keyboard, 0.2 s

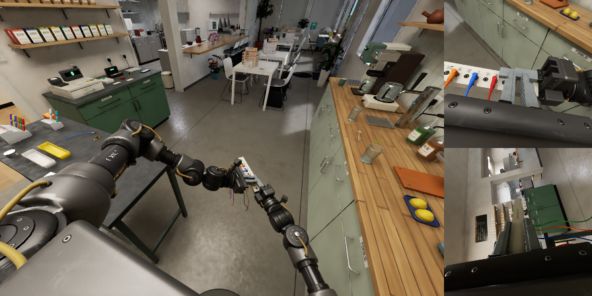R 158 612 465, -36 -1 93, 1 100 2, 20. L 142 577 434, 84 45 30, 31 5 -95, 10. Head 24 41. Camera 726, 0 66 75, 100 0 0

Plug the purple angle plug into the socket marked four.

R> x20 L> r5
